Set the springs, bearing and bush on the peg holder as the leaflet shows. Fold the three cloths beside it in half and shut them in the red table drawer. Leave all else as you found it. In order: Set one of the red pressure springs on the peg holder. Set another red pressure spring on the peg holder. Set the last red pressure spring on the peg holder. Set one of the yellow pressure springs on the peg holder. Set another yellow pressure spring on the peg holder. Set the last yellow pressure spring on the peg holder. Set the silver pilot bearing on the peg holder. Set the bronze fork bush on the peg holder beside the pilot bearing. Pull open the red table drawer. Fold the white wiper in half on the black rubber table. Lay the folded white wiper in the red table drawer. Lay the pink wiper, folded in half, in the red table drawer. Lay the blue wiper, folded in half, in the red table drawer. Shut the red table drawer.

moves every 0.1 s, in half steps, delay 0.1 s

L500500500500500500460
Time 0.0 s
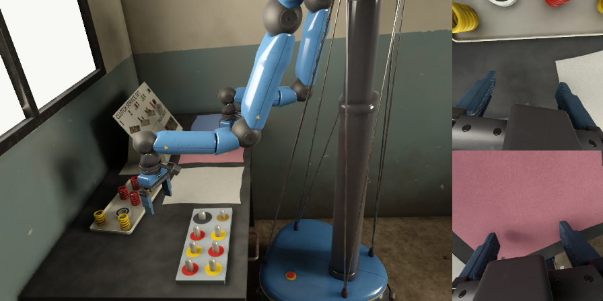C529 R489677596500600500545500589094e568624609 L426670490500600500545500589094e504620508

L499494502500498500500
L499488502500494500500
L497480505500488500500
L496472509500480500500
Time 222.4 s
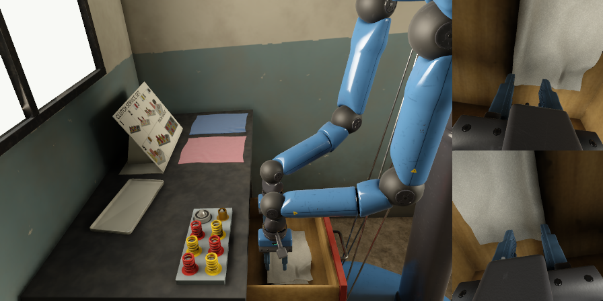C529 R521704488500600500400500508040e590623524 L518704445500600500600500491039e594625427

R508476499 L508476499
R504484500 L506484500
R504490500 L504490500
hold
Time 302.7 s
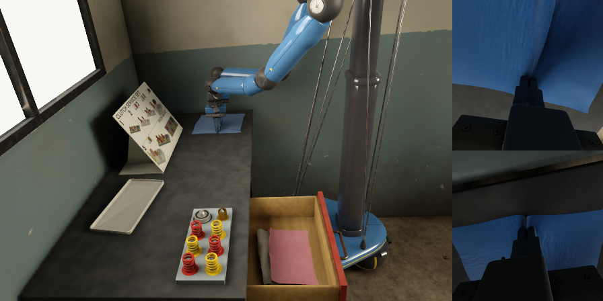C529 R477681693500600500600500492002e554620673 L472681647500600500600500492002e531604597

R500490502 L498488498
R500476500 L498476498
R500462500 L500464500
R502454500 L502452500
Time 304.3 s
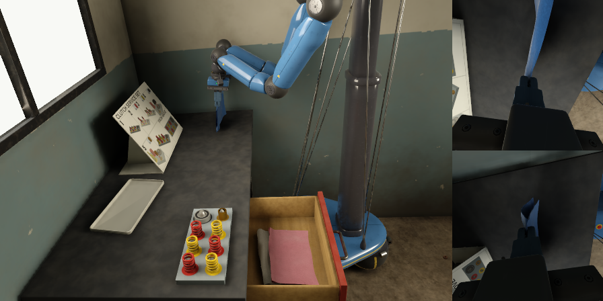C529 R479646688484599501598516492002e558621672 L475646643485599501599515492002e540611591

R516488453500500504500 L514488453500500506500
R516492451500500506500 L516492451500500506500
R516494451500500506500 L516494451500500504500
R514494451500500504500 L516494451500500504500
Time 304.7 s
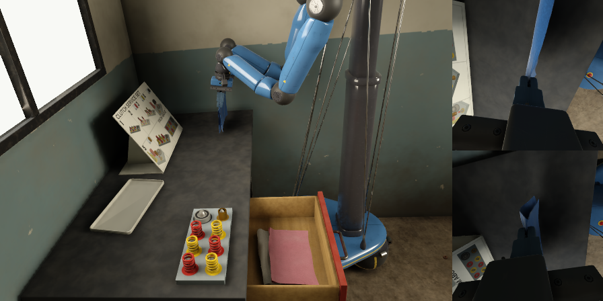C529 R483644678481598502598519492002e563623668 L478643632481598502598519492002e545616584

R514496451500500502500 L516496451
R514498451500500502500 L514498449498500502500
R516498449 L514498449498500502500
R514498449498500502500 L514500449
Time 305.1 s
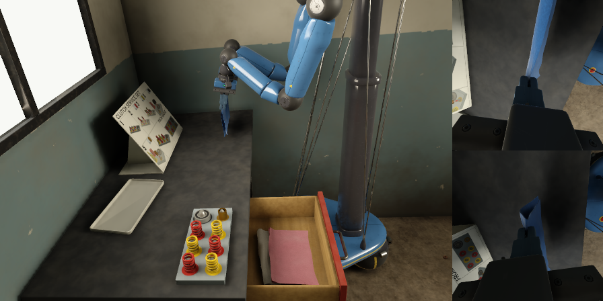C529 R486643667479598502597521492002e568624666 L482643621479598502597521492002e551620577

R514500449 L514500449500500502500
R514502449500500502500 L514500449
R514500449 L514502449
R514500449 L514502449
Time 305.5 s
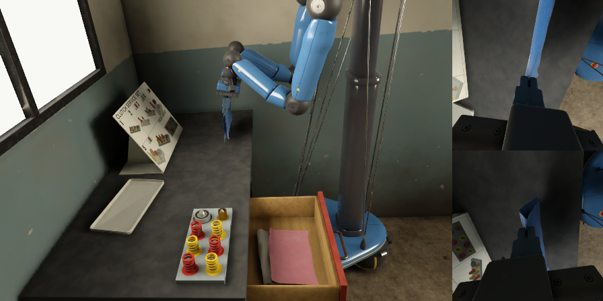C529 R489643655477597502597523492002e571624664 L485643610478597502597522492002e556622571

R514500449 L514500449498500502500
R514500449498500502500 L512500449
R514500451 L512500451500500502500
R511500457500500502500 L513500457
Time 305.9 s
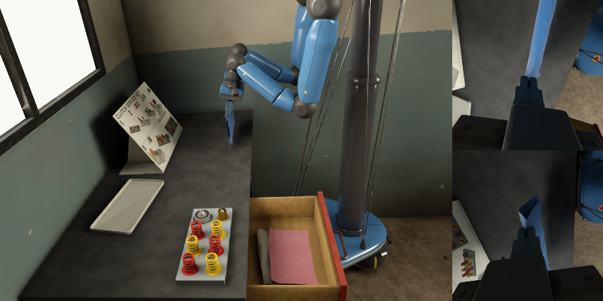C529 R492643644477597502597524492002e572624662 L488643598477597502597523492002e563624565

R509500465 L509500465
R506500475 L506500475
R503500486 L503500486
R502500494 L502500494
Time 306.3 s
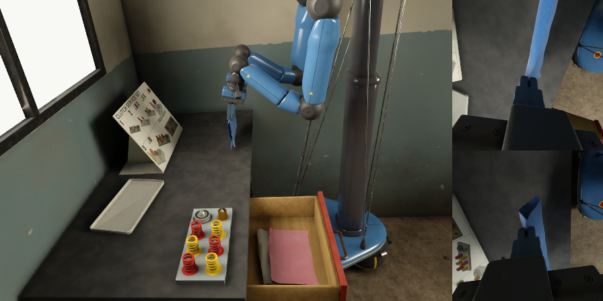C529 R494643637476597502597524492002e573624661 L489643591476597502597524492002e567625562

hold
hold
L500500500500500502500
hold
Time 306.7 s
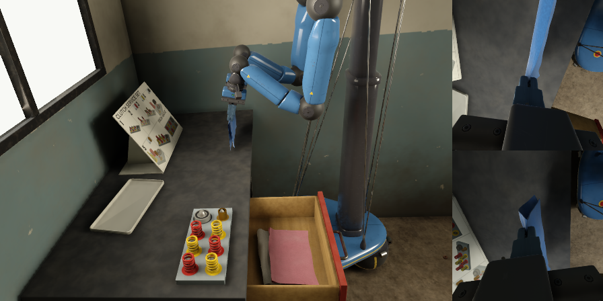C529 R494643636476597502597524492002e573624661 L490643591476597502597524492002e567625562

hold
hold
hold
hold
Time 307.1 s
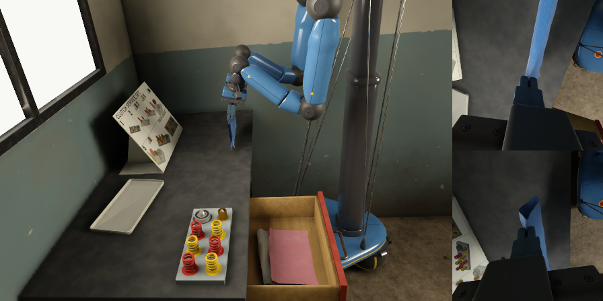C529 R494643636476597502597524492002e573624661 L490643591476597502597524492002e568625561

hold
hold
hold
hold
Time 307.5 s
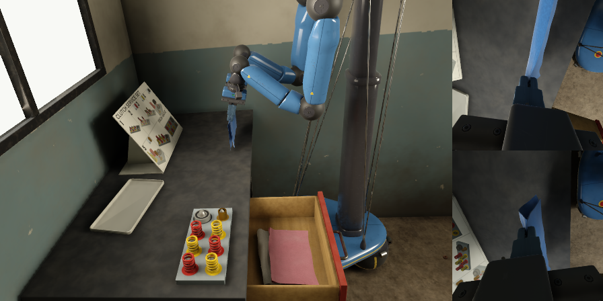C529 R494643636476597502597524492002e573624661 L490643591476597502597524492002e568625561

hold
B500501500
B497505500
B494512500
B490519500
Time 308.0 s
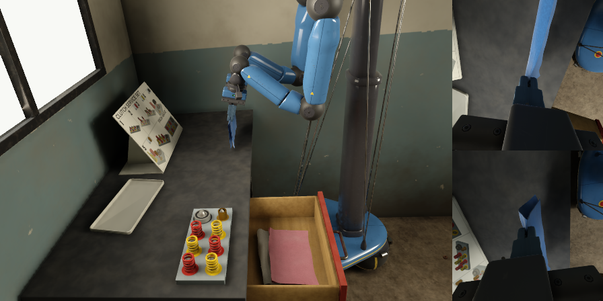C529 R494643635476597502597524492002e573624660 L490643590476597502597524492002e568625561

B488525500
L503498494 B485530500
B482535500
B480538499
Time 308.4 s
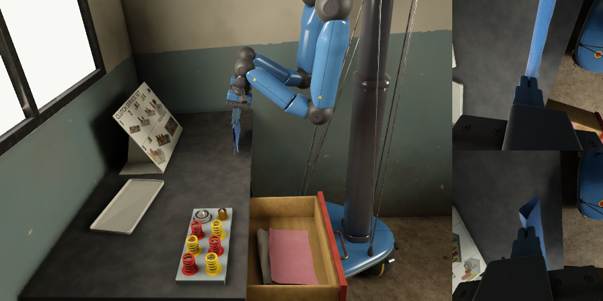C529 R499643623476597502597524492002e577624649 L495643577476597502597524492002e572625550

B479541499
B479543500
B478544500
B478544500
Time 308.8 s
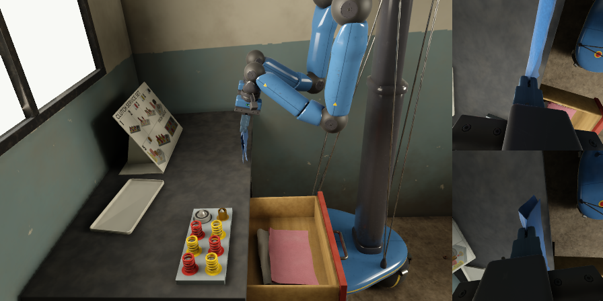C529 R507643604476597502597524492002e585624630 L503643558476597502597524492002e580625531

B478543500
B479541500
B480538500
B483534500
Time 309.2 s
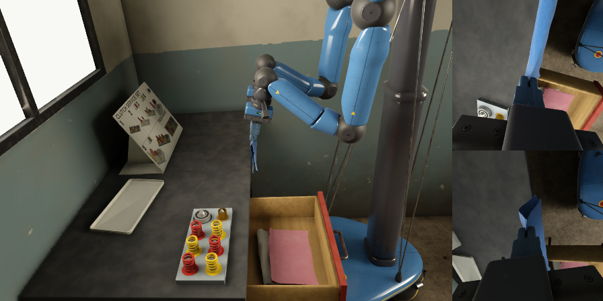C529 R515643584476597502597524492002e593624611 L511643538476597503597524492002e588625511

B485529499
B488524499
B490519500
B494512500
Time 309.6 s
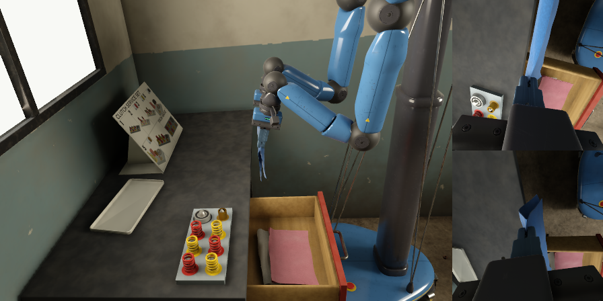C529 R520643571476597503597524492002e599624597 L516643525476597503597524492002e594625497

B497506500
B500504500
B500509500
B500518500
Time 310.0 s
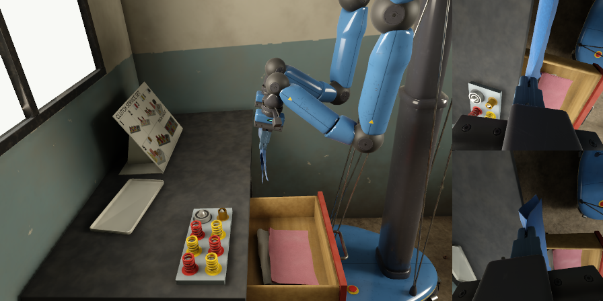C529 R521643568476597502597524492002e600624593 L517643523476597502597524492002e595625493

B499528500
B499536500
B499542500
B499547500
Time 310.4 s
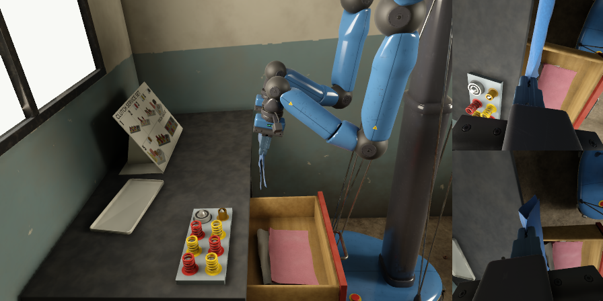C529 R520643555476597502597524492002e600624582 L516643510476597502597524492002e594625482

B499551500
B499554499
B500555499
B499556500
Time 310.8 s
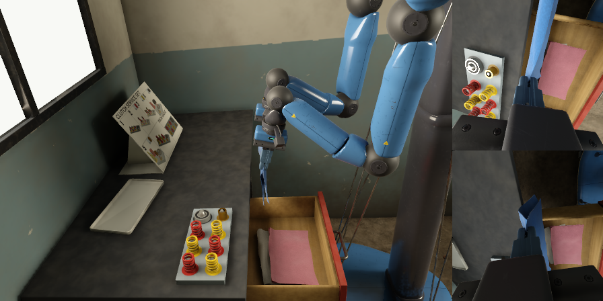C529 R519643532476597502597524491002e598624559 L514643487476597502597524491002e593625460

B499555500
B499552500
B500548500
B499542500
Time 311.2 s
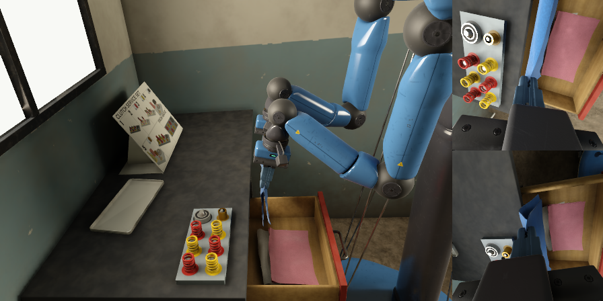C529 R517643507476597503597524491002e596624535 L513643462476597503597524492002e591625436

B499536499
B500529499
B500522500
B500513500
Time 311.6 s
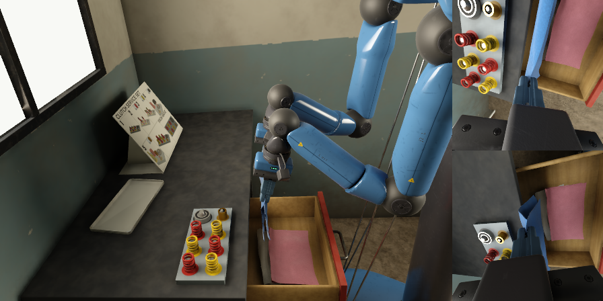C529 R516643493476597503597524491002e595624518 L512643447476597503597524491002e590625419

hold
hold
B500500500
hold
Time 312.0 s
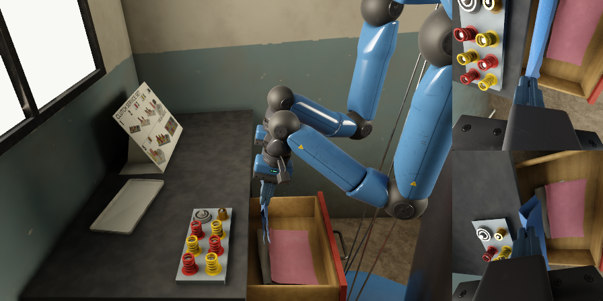C529 R516643491476597502597524491002e595624515 L511643446476597503597524491002e589625416

hold
R505502493 L507504493
R514508497500500498500 L516508497500500498500
R526516500500500496500 L524514500500500496500
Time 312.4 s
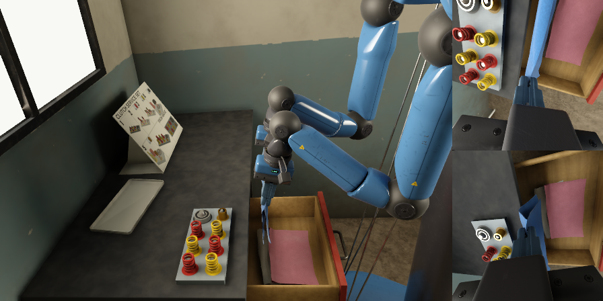C529 R516644490476597502597524491002e595625515 L512644445476597503597524491002e590625415

R534520499500500496500 L532520501500500496500
R540524498499500494500 L542524498499500494500
R546528496499500494500 L548528494499500494500
R548528494499498494500 L548530494499500494500
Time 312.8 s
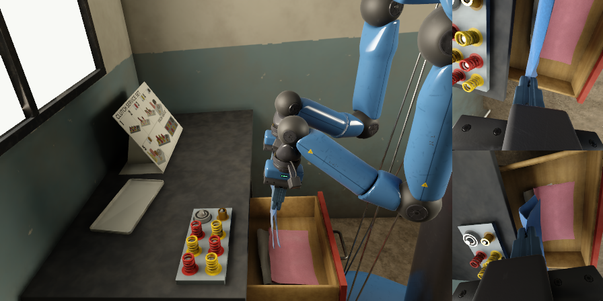C529 R524649490480598502598520491002e601625517 L520648445480598502598520491002e596625413

R548528494499500492500 L550530494499500492500
R548530496497500492500 L550528496499500492500
R548530496497500492500 L548530496499498492500
R546532496499500492500 L546532496499498492500
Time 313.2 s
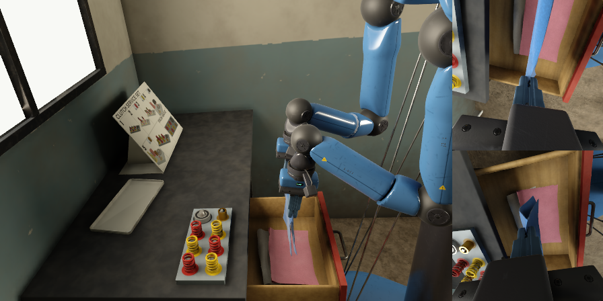C529 R535655489486599501599514491002e610625521 L531655444485599501599515491002e605625408

R542534496499500492500 L542534496499500492500
R538538497499498492500 L538538497499500492500
R534542497499500492500 L534542497499500492500
R530546497499500490500 L530546497499500490500
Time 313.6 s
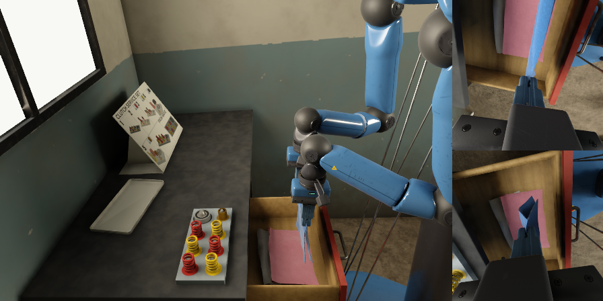C529 R544663488492600501599508492002e616625525 L540663443491600501599509492002e611624404

R524548498499500490500 L526548498499500490500
R520542498499500492500 L522542498499500492500
R516532499499500494500 L516532499499500494500
R512522499500500496500 L512522499499500494500
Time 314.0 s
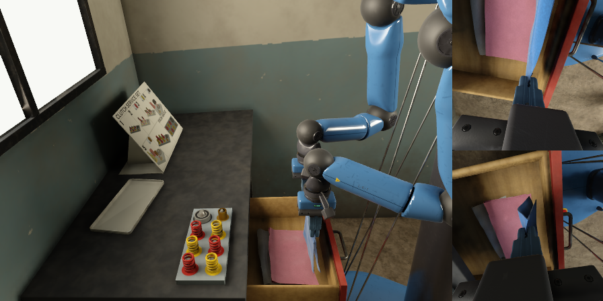C529 R549673488498600500600502492002e619624527 L545673442498600500600502492002e615623401

R508514499498500496500 L508514499
R504508500 L502506500
R500502500500500500500
L500500500
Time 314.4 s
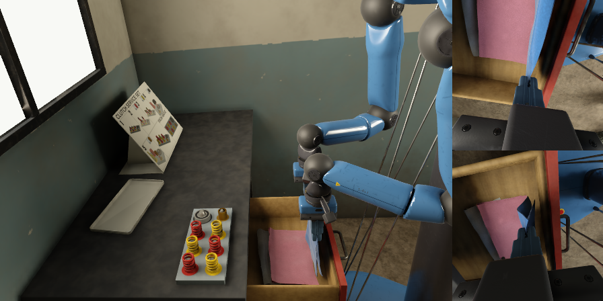C529 R551676488500600499600500492002e620624527 L547676442500600500600500492002e615623401

hold
hold
hold
hold
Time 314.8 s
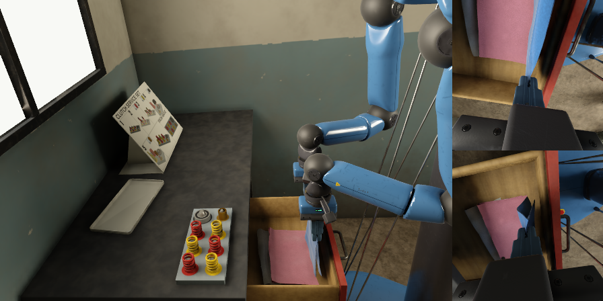C529 R551676488500600500600500492002e620624527 L547676442500600500600500492002e615623401

hold
hold
R500502498 L500504500
R500508498 L500508498
R500516498 L500514498
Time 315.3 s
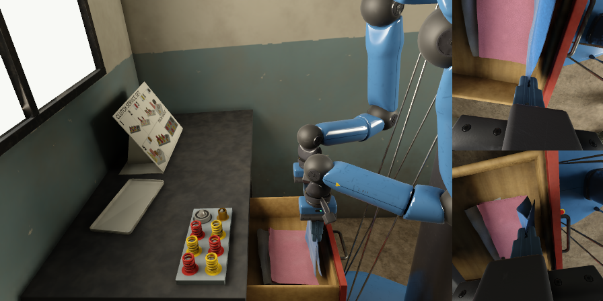C529 R551676487500600500600500492002e620624527 L547676442500600500600500492002e615623401

R498520498 L500520496
R496522498 L498524496
R492524499 L494526499
R484522499 L486522499
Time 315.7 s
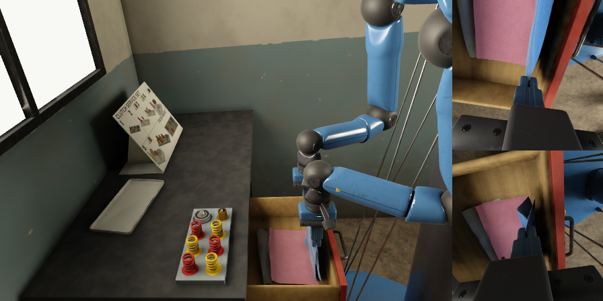C529 R550681487500600500600500492002e619624527 L546681442500600500600500492002e615623401

R478518500 L478518500
R476518502 L474518502
R474516502 L474516502
R474516502 L474516502
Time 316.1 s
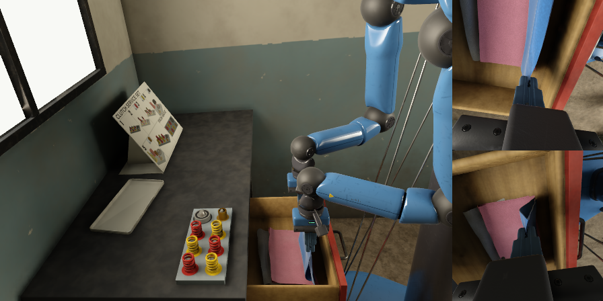C529 R545686487500600500600500492002e616625525 L542686442500600500600500492002e612624404

R476516502 L476516502
R476516502 L476516502
R476518502 L474516502
R476518502 L476518502
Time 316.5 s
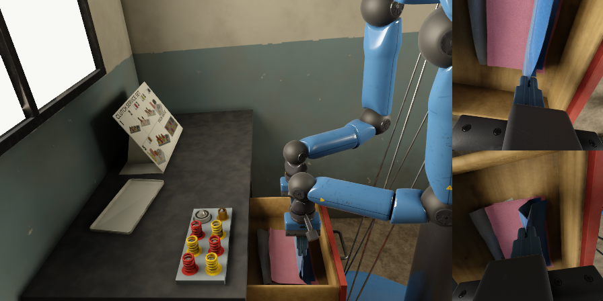C529 R539689488500600500600500492002e612625522 L536689442500600500600500492002e608624407

R478520502 L476520502
R478520502 L478522502
R478520502 L478520502
R478520502 L478520502
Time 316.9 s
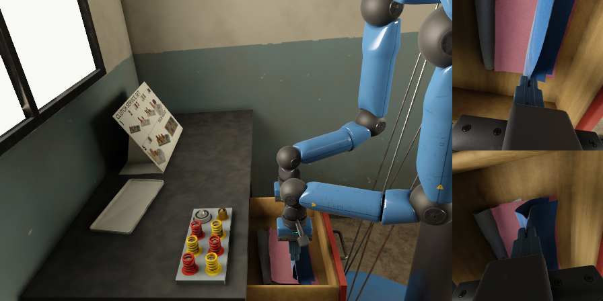C529 R534694488500600500600500492002e608625520 L531694443500600500600500492002e603625409

R478520502 L478520502
R478522502 L480522502
R478520502 L480522502
R480520502 L480522502
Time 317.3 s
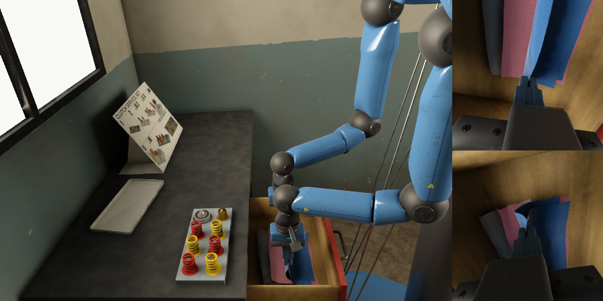C529 R529699489500600500600500492002e603625518 L526699443500600500600500492002e598625411

R482522502 L480522502
R482524502 L480522502
R482524502 L482522502
R482524502 L482524502
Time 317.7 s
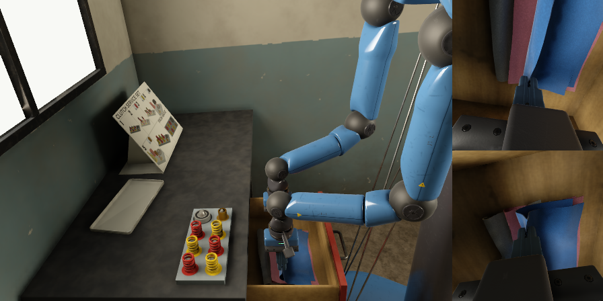C529 R525704489500600500600500492002e598625516 L521704444500600500600500492002e593625414

R482522502 L482524502
R486520501 L486520501
R490516501 L488516501
R492510499 L492510501
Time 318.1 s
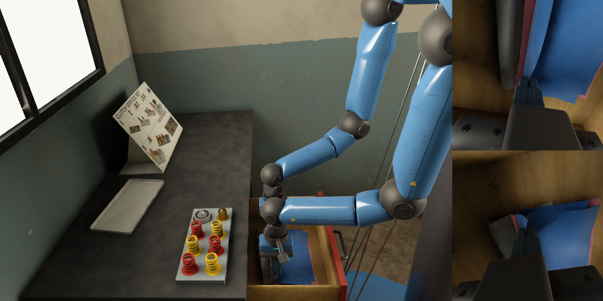C529 R522709489500600500600500492002e593624515 L518709444500600500600500492002e589625415

R494506501 L496506500
hold
R500500500
hold
L500500500
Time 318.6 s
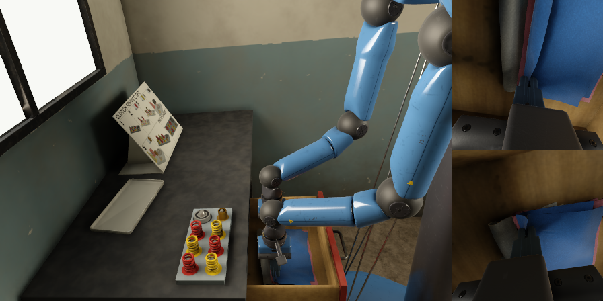C529 R521711489500600500600500492002e591624514 L517711444500600500600500492002e587625416

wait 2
R500500500500500500540 L500500500500500500540
R500500500500500500540 L500500500500500500540
R500500500500500500540 L500500500500500500540
R500498500500500500540 L500500500500500500540
R500498500500500500540 L500500500500500500540
R500500500500500500528 L500498500500500500529
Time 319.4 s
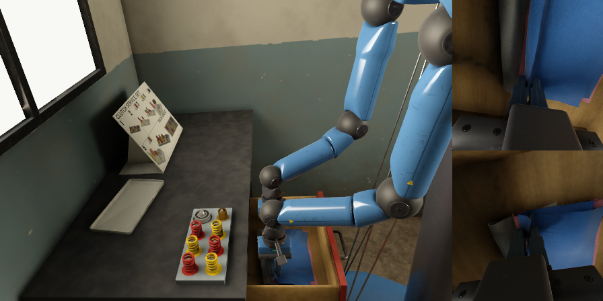C529 R521710489500600500600500492017e592624514 L517711444500600500600500492016e587625416

hold
hold
hold
hold
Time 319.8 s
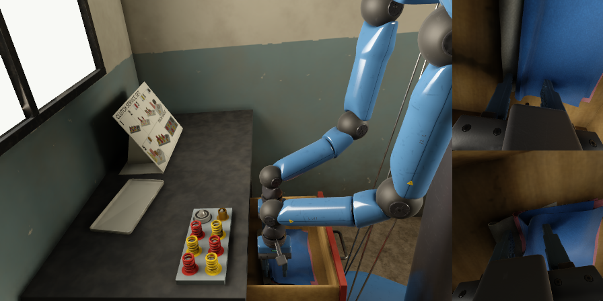C529 R521711489500600500600500492045e591624514 L517711444500600500600500492045e587625416

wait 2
R500490500 L502490500
R500478500 L502480500
R502464500 L502466500
R504454500 L502454500
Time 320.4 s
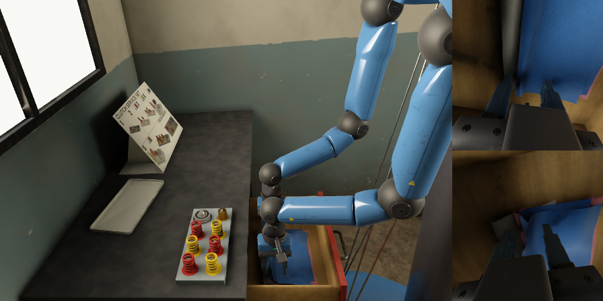C529 R520707489500600500600500492045e592624514 L517707444500600500600500492045e588625416

R506442499 L504442500
R506434499 L506434499
R508432499 L508432499
R508432499 L510432499
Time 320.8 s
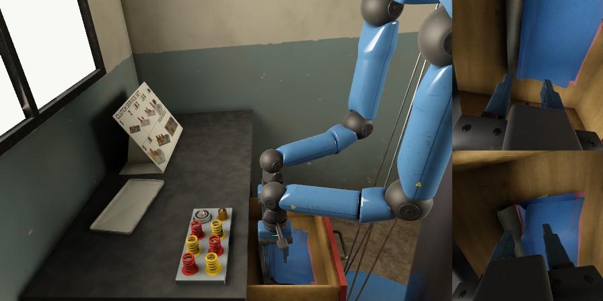C529 R522694489500600500600500492045e596625516 L518694444499600500600501492045e591625414

R506432499 L506430499
R506434499 L504434500500502498500
R502442500 L502444500
R500454500 L500454500
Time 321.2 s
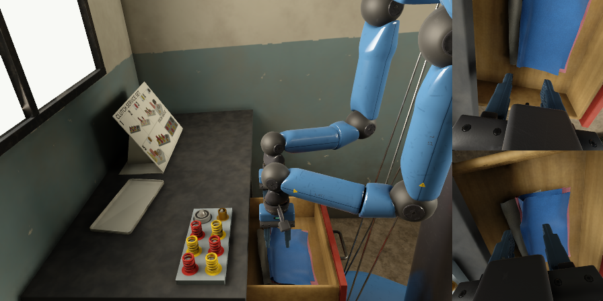C529 R523679489499600500600501492045e598625516 L519679444500600500600500491045e593625414

R498468500 L498468500
R500480500 L498480500
R500490500 L500490500
hold
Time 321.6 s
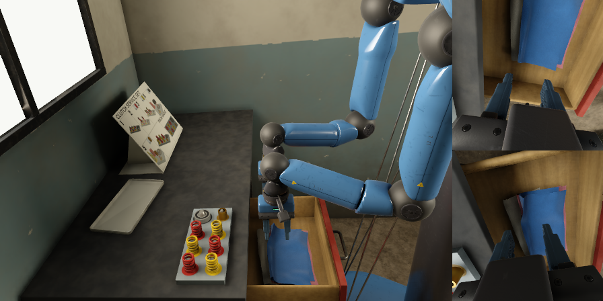C529 R523673489500600500600500492045e598625516 L519673444500600500600500491045e593625414

hold
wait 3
B498496500
B494488500
B490479500
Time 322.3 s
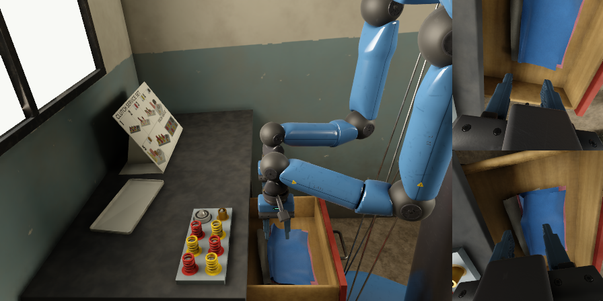C529 R523673489500600500600500492045e598625517 L519673444500600500600500491045e593625414

R505498506500500500500 B487471500
B484465501
B482460501
R500500502 B481457501
